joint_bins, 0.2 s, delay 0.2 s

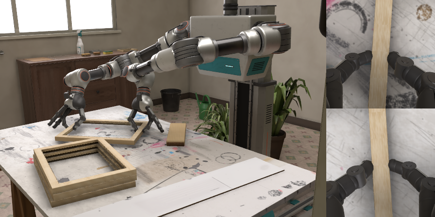R joints 49 47 -50 69 -102 58 -122, 702 -324 31, 42 34 -84, 65 -76 2, 16, tips 0 -17 143, 23 90 139, 0 16 145, -23 90 139. L joints 85 -16 -110 71 -113 93 42, 494 -92 32, 40 37 -84, 65 -76 -2, 15, tips 0 17 144, 23 -90 139, 0 -16 146, -23 -90 139. Torso joints 642. Base. Camera 1296 1109 511, -59 -76 -26, -79 62 -2

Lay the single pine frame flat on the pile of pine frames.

137 133 128 140 124 138 148 1 128 128 128 128 125 130 128 127 127 128 127 128 140 136 134 140 133 131 121 2 128 128 128 128 129 129 128 128 128 128 129 129 128 128 128 128
